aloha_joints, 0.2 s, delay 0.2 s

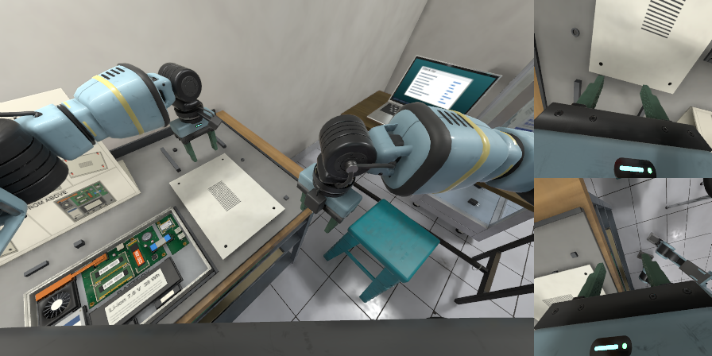R joints 115 36 -88 121 -93 92 -43, 412 -120 86, 0 0 -100, -78 -62 0, 64. L joints 116 23 -87 62 87 -90 -97, 645 189 81, 0 0 -100, -70 72 0, 65. Torso joints 377. Base. Head -1 50. Camera 202 -1 475, 64 -1 -77, -2 -100 0
[2.023, 0.410, -1.522, 1.084, 1.518, -1.569, -1.696, 0.59, 2.008, 0.627, -1.536, 2.114, -1.625, 1.598, -0.758, 0.58, 0.377, 0.000, 0.000, 0.000, -0.016, 0.872]

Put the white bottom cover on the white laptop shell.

[2.006, 0.362, -1.521, 0.919, 1.500, -1.541, -1.875, 0.59, 2.020, 0.467, -1.556, 2.028, -1.624, 1.583, -1.487, 0.58, 0.377, 0.000, 0.000, 0.000, -0.017, 0.872]
